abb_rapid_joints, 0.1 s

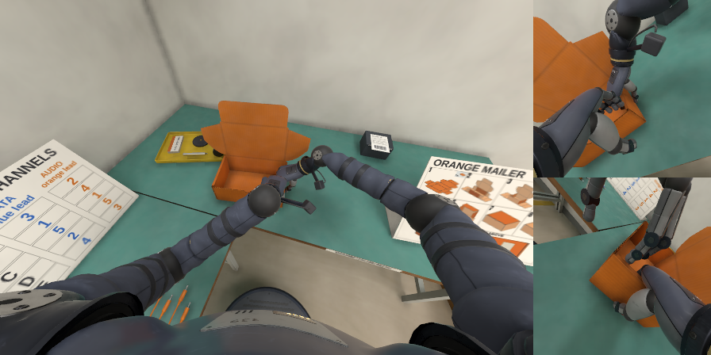R joints 58 25 -76 71 98 -56 -64, 544 -28 22, 3 7 -100, -8 99 6, 9, tips 15 34 124, 21 60 125, 4 57 126, -13 55 122, -28 58 109. L joints 23 10 -51 120 -6 -95 43, 451 -7 105, 11 -2 -99, -98 16 -11, 70, tips 15 -5 124, 21 -89 126, 4 -89 125, -13 -90 121, -27 -90 109. Torso joints 725. Base. Head 5 52. Camera 123 7 630, 62 5 -78, 8 -100 0
T_ROB_R: MoveAbsJ [58.1,24.9,-75.6,71.2,98.2,-56.3,-64.1], vmax, fine, tool0;
T_ROB_R: g_MoveTo 9.4;
T_ROB_R: Set_thumb [15.5,34.0,124.2];
T_ROB_R: Set_index [20.8,60.1,125.0];
T_ROB_R: Set_middle [3.6,56.7,125.6];
T_ROB_R: Set_ring [-12.6,55.2,121.7];
T_ROB_R: Set_little [-27.8,58.4,109.3];
T_ROB_L: MoveAbsJ [22.7,9.6,-51.4,119.9,-6.1,-94.8,43.4], vmax, fine, tool0;
T_ROB_L: g_MoveTo 69.6;
T_ROB_L: Set_thumb [14.7,-4.8,123.8];
T_ROB_L: Set_index [20.7,-89.4,125.9];
T_ROB_L: Set_middle [3.6,-89.3,125.2];
T_ROB_L: Set_ring [-12.8,-90.1,121.3];
T_ROB_L: Set_little [-27.2,-90.1,108.9];
Set_torso [725.0];
Set_base [0.0,0.0,0.0];
Set_head [4.6,51.7];

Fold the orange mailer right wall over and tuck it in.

T_ROB_R: MoveAbsJ [58.1,25.2,-75.7,71.8,97.9,-56.0,-63.8], vmax, fine, tool0;
T_ROB_R: g_MoveTo 0.0;
T_ROB_R: Set_thumb [17.5,59.0,114.2];
T_ROB_R: Set_index [19.8,46.1,120.0];
T_ROB_R: Set_middle [4.6,50.7,121.6];
T_ROB_R: Set_ring [-12.6,53.6,121.1];
T_ROB_R: Set_little [-27.8,55.4,109.3];
T_ROB_L: MoveAbsJ [26.0,8.1,-50.0,121.0,-2.5,-101.3,41.9], vmax, fine, tool0;
T_ROB_L: g_MoveTo 69.3;
T_ROB_L: Set_thumb [14.7,-1.8,124.8];
T_ROB_L: Set_index [21.7,-84.4,126.9];
T_ROB_L: Set_middle [3.6,-92.3,125.2];
T_ROB_L: Set_ring [-12.8,-92.1,121.3];
T_ROB_L: Set_little [-27.2,-94.1,107.9];
Set_base [-0.1,0.0,0.0];
